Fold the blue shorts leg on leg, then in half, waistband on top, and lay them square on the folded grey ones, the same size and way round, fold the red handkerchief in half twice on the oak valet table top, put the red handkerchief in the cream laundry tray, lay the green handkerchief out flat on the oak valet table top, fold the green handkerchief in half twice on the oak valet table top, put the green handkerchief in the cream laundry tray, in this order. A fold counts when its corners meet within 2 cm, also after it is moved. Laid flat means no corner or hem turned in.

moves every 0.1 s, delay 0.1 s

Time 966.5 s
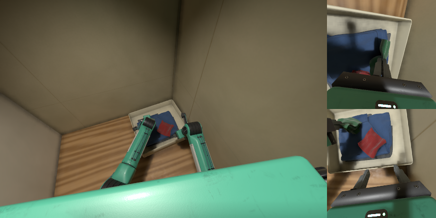C551 R530687346483592535589500545072e559653238 L470702377485581557480442579003e451648259 E491552

L501505490503500500500e496503491
L501504491502500500500e496503493
L501503493501500500500
L501502494501500500500
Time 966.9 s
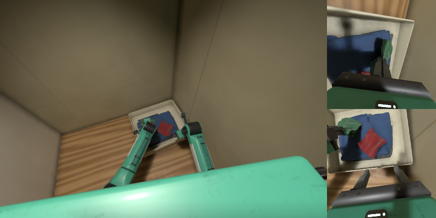C551 R530687346483592535589500545072e559653238 L471705374485579559481439577003e450649254 E491552

hold
L500500498
hold
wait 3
L500500497
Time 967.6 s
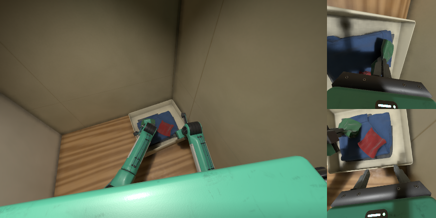C551 R530687346483592535589500545072e559654238 L471705373485579560481438576003e450650253 E491552

L500502495501500500500
L501503494
L501504493502500501500
L502504492
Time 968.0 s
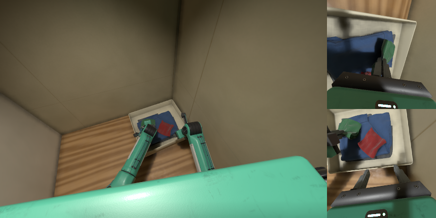C551 R530687346483592535589500545072e559654238 L472706371485578561481437576003e450650251 E491552

L502505491
L501505491501500500500
L501505491502500500500
L501505491
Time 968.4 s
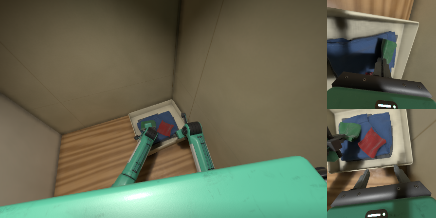C551 R530687346483592535589500545072e559653238 L472709367484577562481436574003e450651247 E491552

L502505492
L502506491501500500500
L502505491
L501504491501500500500
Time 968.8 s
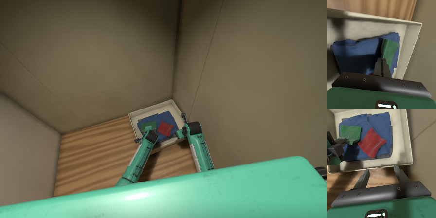C551 R530687346483592535589500545072e559653238 L473712364484576563481435573003e451652244 E491552

L501504491501500500500
L501503491
L501502491e497501495
L500501493
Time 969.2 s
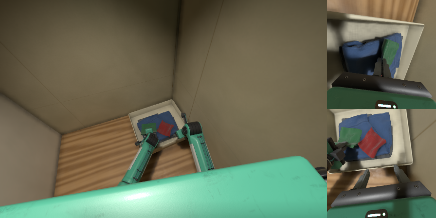C551 R530687346483592535589500545072e559654238 L474713361484575564482434573003e451652241 E491552

L500501495
L500499497
hold
hold
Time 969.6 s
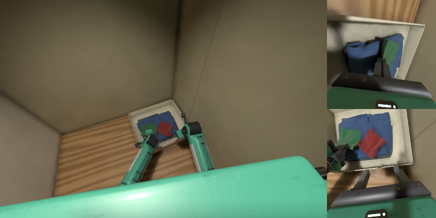C551 R530687346483592535589500545072e559653238 L474713360484575564482434573003e450652240 E491552

hold
L500499500500500500510
L499499500500500500509
L499497501
L499497501501500500508
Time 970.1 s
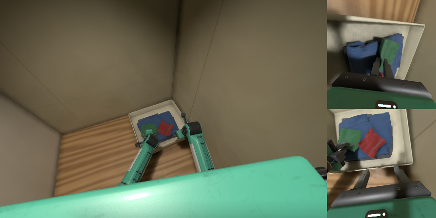C551 R530687346483592535589500545072e559653238 L474713360484575564482434573012e450652240 E491552

L499496502
L499496502500500500513
L499495504
L499495504500500500508
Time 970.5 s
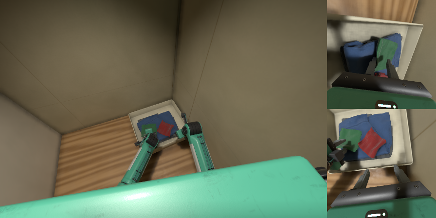C551 R530687346483592535589500545072e559653238 L474712361484575564482434573030e450652241 E491552

L499496503
L499496502
L499497501
L499497500
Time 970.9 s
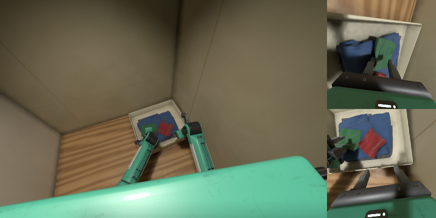C551 R530687346483592535589500545072e559653238 L473711363484575564482434573038e450652242 E491552

L500499498499500500500
L501499496498499500500
L501499494497499499500
L502499493495500499500
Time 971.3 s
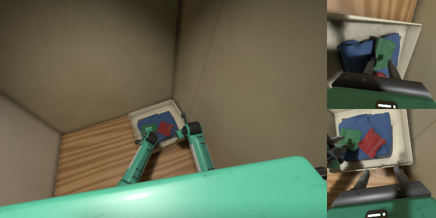C551 R530687346483592535589500545072e559653238 L474710362484576563481435574038e451652242 E491552

L501500492494501499500
L502499492494500498500
L502499492493500498500
L502498492493500498500
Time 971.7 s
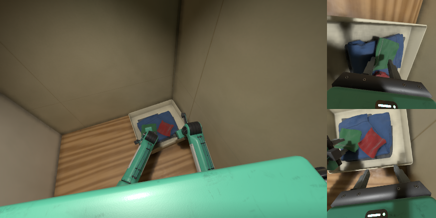C551 R530687346483592535589500545072e559653238 L474711359486583555480444580038e451652242 E491552

L502497492493500498500
L501496492494500499500e499499504
L501493494494500499500e499499506
L500491495493500498500
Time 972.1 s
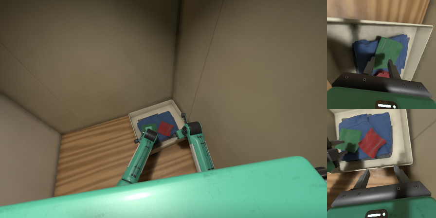C551 R530687346483592535589500545072e559654238 L475709356487588547479452585038e451652243 E491552

L501489496494500498500
L500486498495500499500
L500486499495500499500
L499488500496500499500
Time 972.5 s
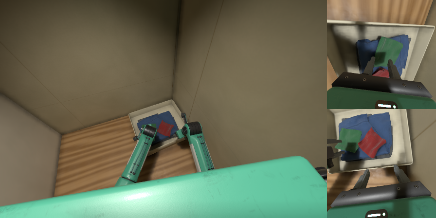C551 R530687346483592535589500545072e559653238 L475705355489591540478458588038e452651244 E491552

L499492500
L500496499499500500500
L500499499
L500500499
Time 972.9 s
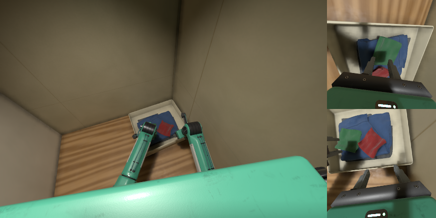C551 R530687346483592535589500545072e559653238 L475702356490592537478462590038e453651246 E491552

L499500500
L496499506
L493498513
L490498521
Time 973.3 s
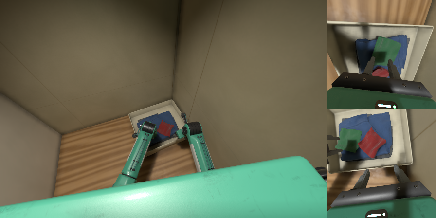C551 R530687346483592535589500545072e559654238 L474702358490592537478462590038e453651248 E491552

L488498525500499499500e493494526
L486498528
L485499530
L485499530
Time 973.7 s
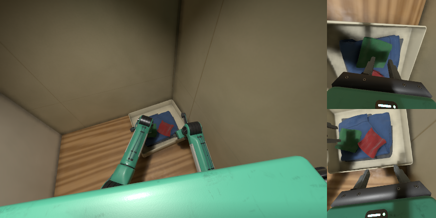C551 R530687346483592535589500545072e559653238 L468702370490592537477462589038e450647260 E491552

L485499530499500500500
L485501529
L485502529
L487503526500500499500
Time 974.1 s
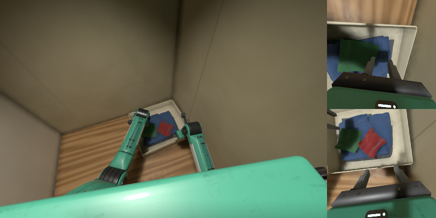C551 R530687346483592535589500545072e559653238 L463703381490593536476463590038e449643270 E491552

L489502523
L491501517
L493500512500500500500
L496500506
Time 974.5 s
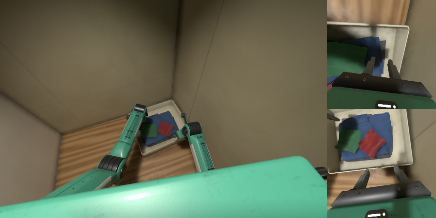C551 R530687346483592535589500545072e559653237 L458704391491593536476463590038e447638280 E491552

hold
hold
hold
L505499499500501500500
L510499499500503500500
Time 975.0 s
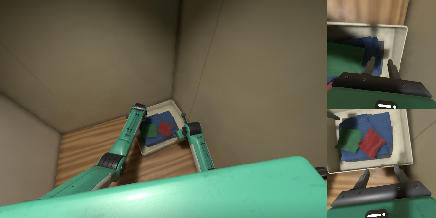C551 R530687346483592535589500545072e559653238 L458705392491593535476464590038e447636282 E491552

L515500500500504500500
L518501500500504500500
L519502499500504500500e505495507
L520503498500505500500
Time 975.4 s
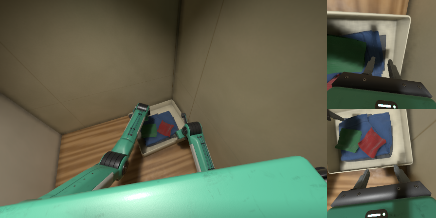C551 R530687346483592535589500545072e559653237 L465706392493593536482464591038e450635283 E491552

L520504498500505500500
L521505498500505500500
L519507498500504500500
L517509497500503500500
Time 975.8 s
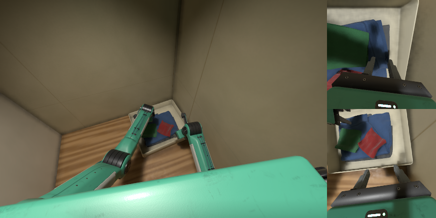C551 R530687346483592535589500545072e559653238 L473708392495593536488464592038e452634284 E491552

L515509497e504494508
L511510497e499494509
L506509497e499494508
L504506497
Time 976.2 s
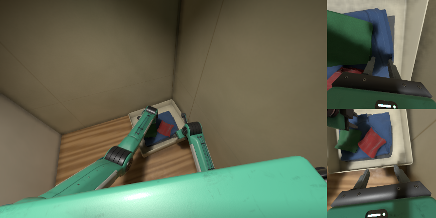C551 R530687346483592535589500545072e559653238 L479712391496593536489464593038e454632287 E491552

L503502498
hold
hold
hold
L499502499
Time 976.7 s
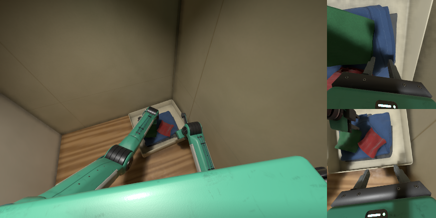C551 R530687346483592535589500545072e559653237 L480714391496593536489464593038e455631288 E491552

L498504499500499500500
L499504499
L499504499
L500503499
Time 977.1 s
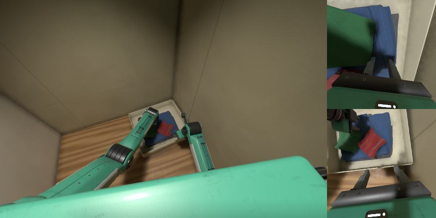C551 R530687346483592535589500545072e559653237 L480716391496593536489464593038e455630289 E491552

L500501499
L500500499
L499500498
L499500498
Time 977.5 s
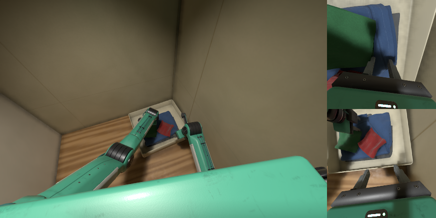C551 R530687346483592535589500545072e559653237 L480717391496593536489464593038e455629290 E491552

hold
L500499499
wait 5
L499499498
hold
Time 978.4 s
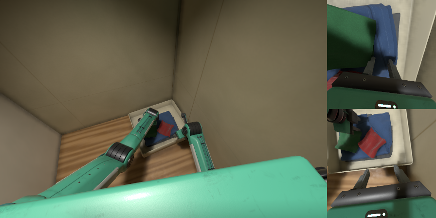C551 R530687346483592535589500545072e559653237 L480717391496593536489464593038e456629290 E491552

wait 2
L500499498
L501499498
L502499498
L503498499501500500503
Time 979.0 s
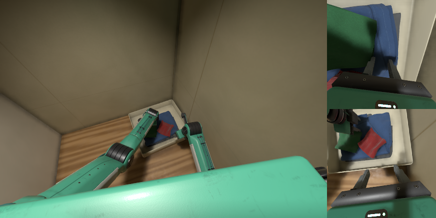C551 R530687346483592535589500545072e559653237 L480717391496593536489464593038e456629289 E491552

L503498499e498496505
L503499498e497496506
L501499499e499496506
L501500498
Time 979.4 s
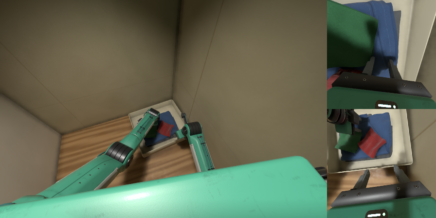C551 R530687346483592535589500545072e559653238 L481717391495593536489463592041e455629290 E491552

L502499499
L502499498
L502498498
hold
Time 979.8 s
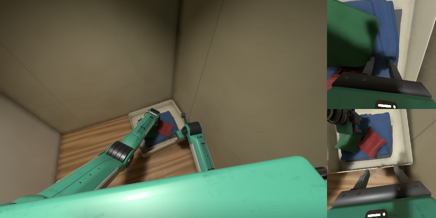C551 R530687346483592535589500545072e559653237 L482717391495593536489463592041e455629290 E491552

hold
L500499499
hold
hold
hold
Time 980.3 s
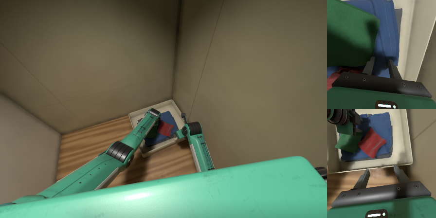C551 R530687346483592535589500545072e559653237 L482717391495593536489463592041e456628290 E491552

L499497499
L499496499
L498495499
L497494499
L495493500
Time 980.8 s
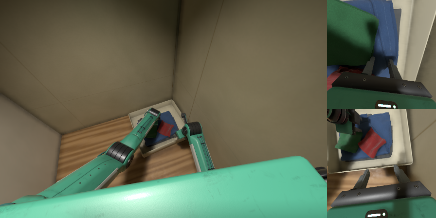C551 R530687346483592535589500545072e559653237 L482716391496593536489463592041e455629290 E491552

L493492500
L492493500
L494495499
L497497499
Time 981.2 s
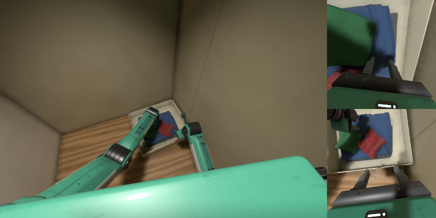C551 R530687346483592535589500545072e559653237 L480714391495593536489463592041e453631289 E491552

hold
hold
R500498497 L498489497
R501497496500500500503 L496478495500499500500
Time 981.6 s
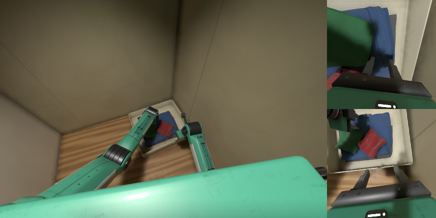C551 R530687346483592535589500545072e559653237 L479713391496593536489463592041e452632287 E491552

R501496494 L493469491
R501495493500500500503 L491464488499498500500
R502494492 L487464483499498500500
R503494492500500500503 L484465479499498500504e482514481
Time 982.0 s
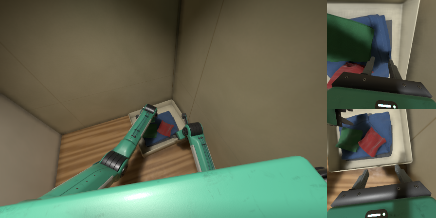C551 R531685344483592535589500545078e560653235 L476700388495593536487464592041e447638280 E491552

R503494492 L481470473499498500500
R502494492500500500503 L480474469499498500506
R502495491 L478479466498498500500
R502495491500500500503e498499495 L477482464498498500507
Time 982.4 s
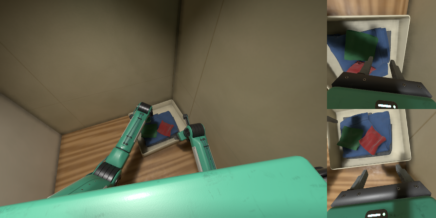C551 R532683341483592535589500545084e561653233 L469688376494594534484465592051e440644268 E491552

R502495492 L478485463498498500500
R501495493 L477487462499498500506
R501496493 L477489462499498500500e481509471
R502496493500500500505 L477492461498498500507e481507471
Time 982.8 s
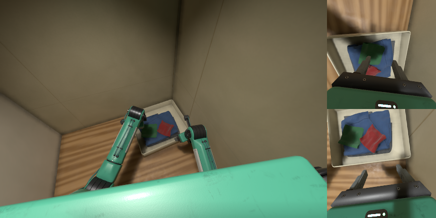C551 R533682338483592535589500545087e560653231 L460682363494594533482467593064e435648259 E491552

R502496494 L477494461498498500500e482506469
R502496494500500500503 L477495461498498500506e483506468
R501496494 L477496461e483505467
R501497494500500500503 L478497461499498500507e483503466
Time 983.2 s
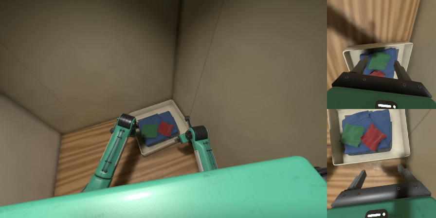C551 R533680336483592535589500545095e561652229 L450679345493595530479469593077e425652242 E491552

R501497495 L478497460499498500500
R502497495500500500503 L478497460498499500506
R502497495 L478497460498499500500
R501497495500500500503 L478498461499499500507
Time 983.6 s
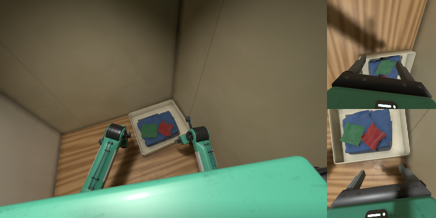C551 R534679334483592535589500545101e561652228 L442678331493596529477471593090e420652230 E491552

R501498495 L479498460499499500500e482493462
R501498496500500500503 L479498460499499500506e481491462
R501498496 L480499464499498500500
R501498497500500500503 L483500468499499500507
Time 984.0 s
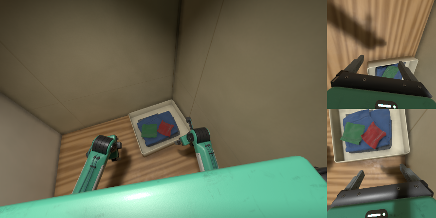C551 R534678333483592535589500545107e562652226 L432677313493596527476472593103e412649210 E491552

R501499498 L487499475499499500500
L491499482
R501500499 L496500490
hold
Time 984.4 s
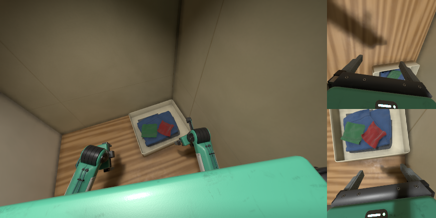C551 R534678332483592535589500545110e562652226 L427677304493596526474473593110e409646201 E491552

hold
R501499499
L501499499
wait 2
L502499500
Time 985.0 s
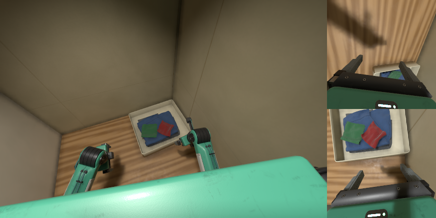C551 R535678332483592535589500545110e562652226 L426678303493596526474473593110e409646201 E491552

hold
hold
hold
hold
